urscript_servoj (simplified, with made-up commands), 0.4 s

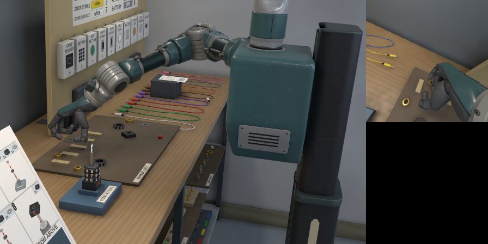R joints 90 58 -105 110 52 -47 78, 571 -152 73, 2 26 -97, 100 -6 0, 21, tips 17 22 106, 17 72 108, 6 43 74, -9 40 66, -21 39 60. Torso joints 646. Base. Camera 16 1088 605, 17 -93 -32, -98 -20 6
servoj([1.5668, 1.0067, -1.8380, 1.9209, 0.9053, -0.8216, 1.3639])
rq_move(199)
set_thumb([0.017, 0.022, 0.106])
set_index([0.017, 0.072, 0.108])
set_middle([0.006, 0.043, 0.074])
set_ring([-0.009, 0.040, 0.066])
set_little([-0.021, 0.039, 0.060])
set_torso([0.646])
set_base([0.000, 0.000, 0.0000])

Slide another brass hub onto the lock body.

servoj([1.4922, 0.9749, -1.8614, 1.7980, 0.7820, -0.8094, 1.5388])
rq_move(200)
set_thumb([0.017, 0.021, 0.106])
set_index([0.016, 0.072, 0.108])
set_ring([-0.010, 0.040, 0.065])
set_base([0.000, 0.000, 0.0002])
